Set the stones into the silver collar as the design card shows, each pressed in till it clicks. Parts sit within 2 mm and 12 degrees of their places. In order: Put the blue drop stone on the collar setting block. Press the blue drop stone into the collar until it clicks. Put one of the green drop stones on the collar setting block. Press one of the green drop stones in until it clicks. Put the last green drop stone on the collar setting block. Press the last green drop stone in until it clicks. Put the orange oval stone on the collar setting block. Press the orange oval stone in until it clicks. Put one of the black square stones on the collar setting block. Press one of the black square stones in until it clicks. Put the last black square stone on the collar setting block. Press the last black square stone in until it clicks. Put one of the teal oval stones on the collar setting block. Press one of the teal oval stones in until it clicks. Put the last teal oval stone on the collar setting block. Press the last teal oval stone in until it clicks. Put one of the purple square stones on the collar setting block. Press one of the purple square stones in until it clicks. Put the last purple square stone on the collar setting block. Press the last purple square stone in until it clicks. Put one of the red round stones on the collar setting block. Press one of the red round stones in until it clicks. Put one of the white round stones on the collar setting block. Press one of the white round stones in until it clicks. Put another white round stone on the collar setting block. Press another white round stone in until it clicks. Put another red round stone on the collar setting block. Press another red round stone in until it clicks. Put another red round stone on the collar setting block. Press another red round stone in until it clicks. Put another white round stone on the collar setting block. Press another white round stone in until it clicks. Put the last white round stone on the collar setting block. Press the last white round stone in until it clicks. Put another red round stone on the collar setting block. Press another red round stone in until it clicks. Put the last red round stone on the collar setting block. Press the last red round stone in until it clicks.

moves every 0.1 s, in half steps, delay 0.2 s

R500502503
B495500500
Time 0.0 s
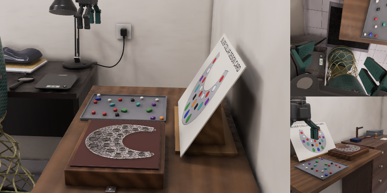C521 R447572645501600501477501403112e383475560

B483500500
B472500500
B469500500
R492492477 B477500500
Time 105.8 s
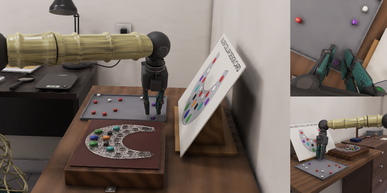C521 R509623556498597526600500509025e404560489

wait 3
R500506500
R498510499499502502500
R498514499
R500512500
R500512500
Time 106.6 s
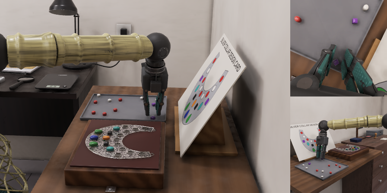C521 R509625556497597526600500508025e404560489

R500508500
R499504502
R499502502
R500500500500500500484
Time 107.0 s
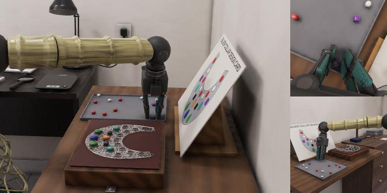C521 R509627556497597526600501508025e404561489

hold
hold
hold
hold
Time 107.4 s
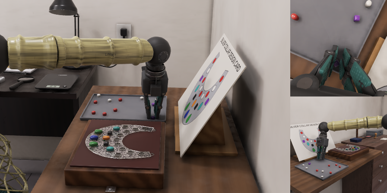C521 R509627556497597526600501508015e404561489

hold
R499488502
R498474499
R494454488498508499500e486482489
R487440473500518500500
R478434449500532500500
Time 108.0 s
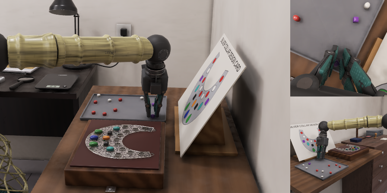C521 R509624555498597526600500508015e403559488

R470440430500542500500e438466449
R465452417500548500500e428474442
R461466409500550500500e424478441
R459480407499550502500e423486443
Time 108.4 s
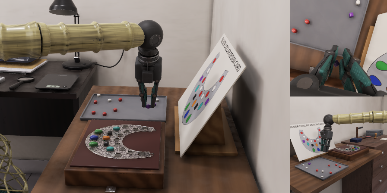C521 R503610541506597525597500477015e390552478

R459488407499552502500e425490447
R463500415499552502500e432494454
R469510427500548500500e440496463
R479522447500540500500e459502475
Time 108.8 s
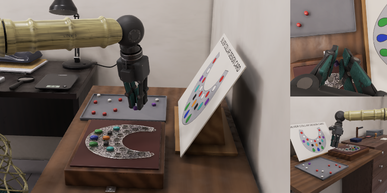C521 R495607523514597522584500446015e374550467

R488528466499530502500e475506484
R495524484499518502500
R498516496
R499506502
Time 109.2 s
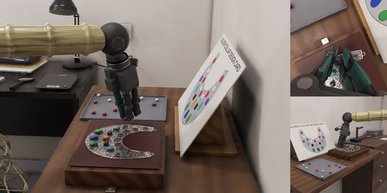C521 R491612513519597517567500425015e368551462

R500502503
hold
hold
hold
hold
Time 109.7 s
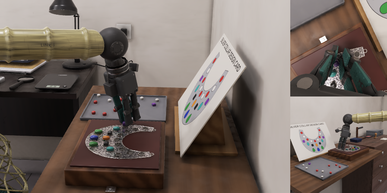C521 R491613513519597517566500425015e368551462

hold
R500498503
hold
R499498502
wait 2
R502502501
R502504501
R500506500
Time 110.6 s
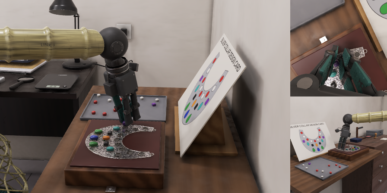C521 R491614513519597517566500425015e368551463

hold
R499504502
R499504502
R499504502
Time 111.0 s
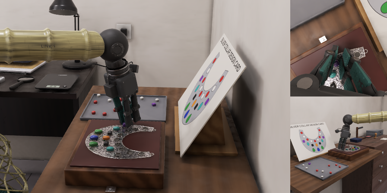C521 R491615513519597517566500425015e368551462

hold
hold
R499500502500500500510
R499500502500500500505
hold
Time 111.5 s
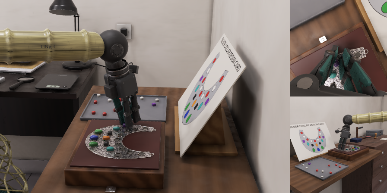C521 R491615513519597517566500425024e368551462

hold
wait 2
R502494501
R503486502
R504482505
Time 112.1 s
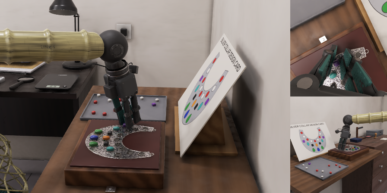C521 R491615513519597517566500425020e368551462

R505486506
R505492506
hold
hold
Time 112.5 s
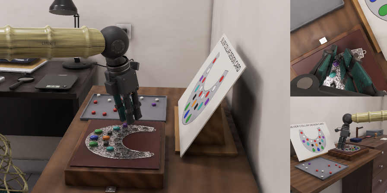C521 R492612514519597517566500425020e369550463

R500498500500500500480
hold
hold
R499500502
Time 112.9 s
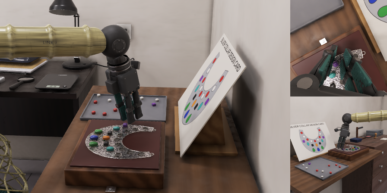C521 R492612514519597517566500425004e369550464

hold
R500504500
R500510500
R499512502
R499510502
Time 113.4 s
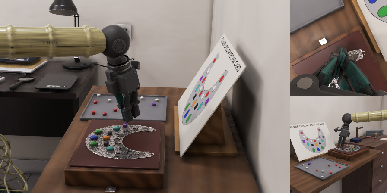C521 R492613514519597517566500425000e369550463

R499514502
R499516502
R499518502
hold
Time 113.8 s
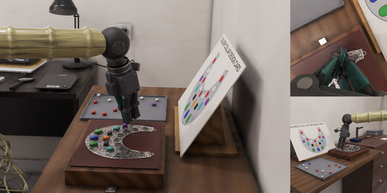C521 R492613514520597517566500425000e369550463

hold
R499504502e498510496
R501490506
R505472524502502501500
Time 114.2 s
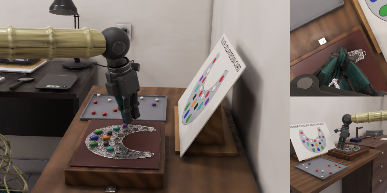C521 R492614514519597516566500425000e369550463

R513456550500504500521
R523464579498506499500e538474533
R530482597498508499500e551476543
R533498604500510500500e557478550
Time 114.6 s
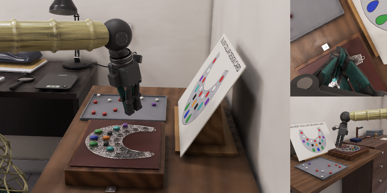C521 R495607523520597516564500423012e374546468

R533500607500512500500e560480554
R531504605500512500500e558482556
R531510605500512500500e559484558
R533516604500514500500e559488561
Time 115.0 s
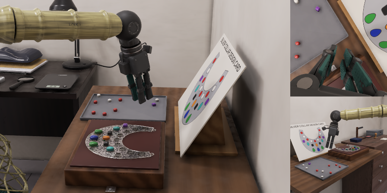C521 R502607546521597514557500418021e386542479

R533518604501514498500e558490566
R531524603501512498500e556492566
R529530599500512500500e554498568
R526534586500512500500e549502561
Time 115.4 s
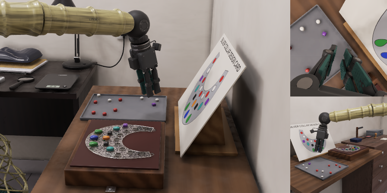C521 R509611568522597513549500413021e399539493

R520538570500512497500e539506551
R514536548500510497500e528508536
R509536532501508498500
R506528515501506498500
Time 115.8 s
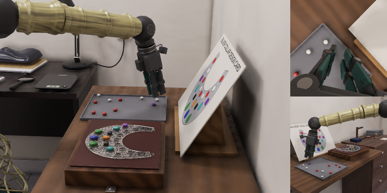C521 R514619583523597510541500409021e408541505

R501520506
R499508502
R500502500
hold
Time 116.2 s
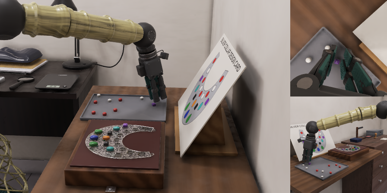C521 R515623585524597510539500408021e410542507

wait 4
R498500499
hold
hold
hold
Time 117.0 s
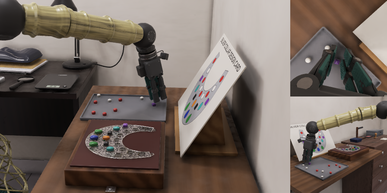C521 R515623585524597510539500408021e410542506

R503504500499510502500
R504510498499516502500
R504512498500512500500
R501514498
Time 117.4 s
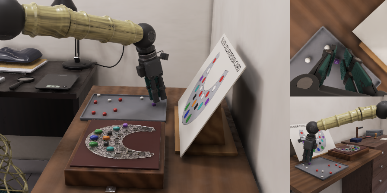C521 R515624585524597509535500406021e410541508

R498510499
R500508500
R500504500
hold
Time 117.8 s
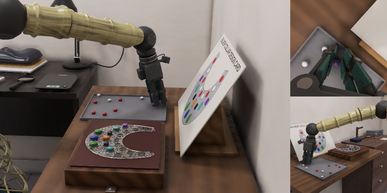C521 R515627584524597508532500405021e411541508

R500500500500500500487
Re501508496
R499500502
hold
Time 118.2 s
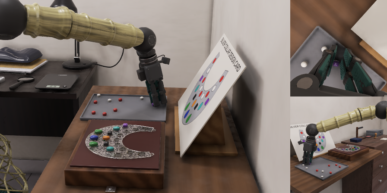C521 R515627584524597508532500405013e411542508

hold
hold
R500486500
R498472493
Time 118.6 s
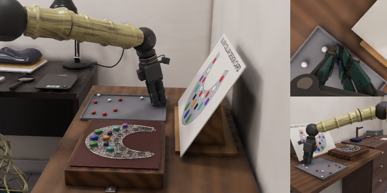C521 R515627584524597508532500405013e411543507

R493454470
R487448440500502500500e464482458
R481450409500504500500e450484440
R475460389499508502500e441490432
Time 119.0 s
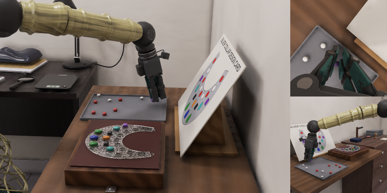C521 R514619578525597508531500405013e406539503

R474468381500510503500e438494429
R473472375499512502500e437498431
R473480375500514500500
R473482375500514500500
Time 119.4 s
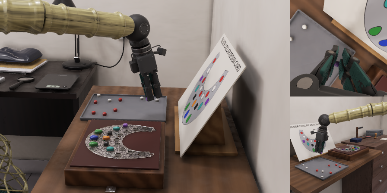C521 R507611549525597506523500403013e393537488

R473484375499514502500e439504445
R473486375499514502500e440512446
R474490377499514502500e443512450
R473492375499514502500e442510454
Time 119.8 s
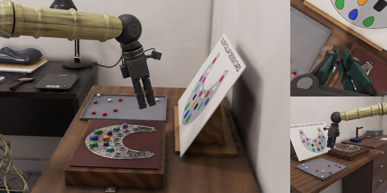C521 R502608526526597504514500401013e379538475

R473496375498514499500e441512456
R473496378498512499500e445516460
R473498375499512502500e450520463
R473504378499514502500e452520467
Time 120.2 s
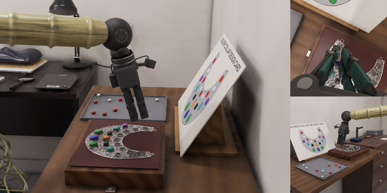C521 R496607499526597502505500400013e367541465

R475508392500514500500e460518473
R479510407498512499500e467516478
R485514429
R490520450497504500500
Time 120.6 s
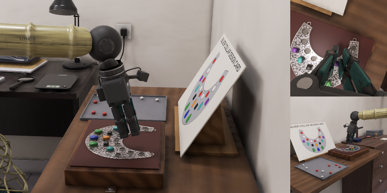C521 R490609475526597500495501400013e358546459

R493520472
R496516492500502500500
R499508502
hold
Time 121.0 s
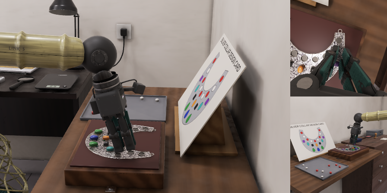C521 R489613467526597498493500400013e356548457

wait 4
R500498503
hold
hold
hold
R499500502
R499504502
R499506502
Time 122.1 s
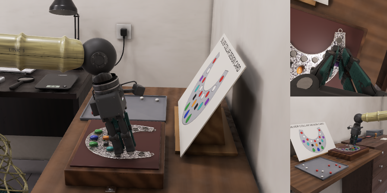C521 R489614468526597498493500400013e356548458

R500506500
R500504500
R499502502
hold
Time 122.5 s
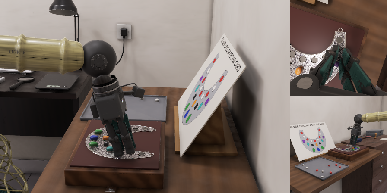C521 R489615468526597498493500400013e356548457

R499500502
hold
hold
R499500502500500500510
R499500502500500500505
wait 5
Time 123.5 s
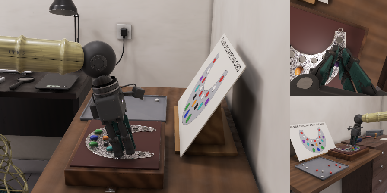C521 R489615468526597498493500400018e356548457

R502498501
R502492501
R503484502
R504482501
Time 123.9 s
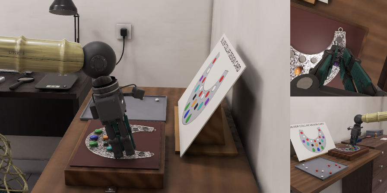C521 R489615468526597498493500400018e356548457

R506486502
R506492502
hold
R502498501
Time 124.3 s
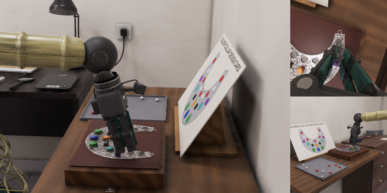C521 R490612468526597499493500400018e357547458

R502498501500500500482
hold
R499500502
Re500506497
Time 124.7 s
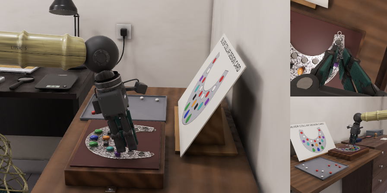C521 R490612468526597499493500400000e357547458

hold
R500504500
R500508500
R499512502
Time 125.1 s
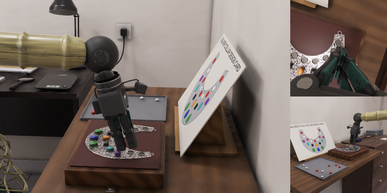C521 R490613468526597499493500400000e357548458

R500512503
R500512503
R499516502
hold
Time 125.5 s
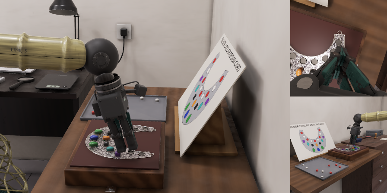C521 R490614468526597498493500400000e357548458

hold
hold
R499500502
R500484507
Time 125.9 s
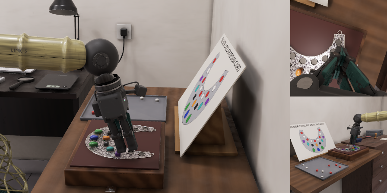C521 R490614468526597498493500400000e357548458

R494466535e495486504
R486452569497500500521e494478505
R478462603e494472508
R476480624e502472511
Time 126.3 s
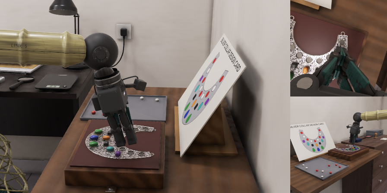C521 R489608475526597498493500400000e356545459

R475494631e509476514
R474500633502500501500
R474506633
R473510634e528474526
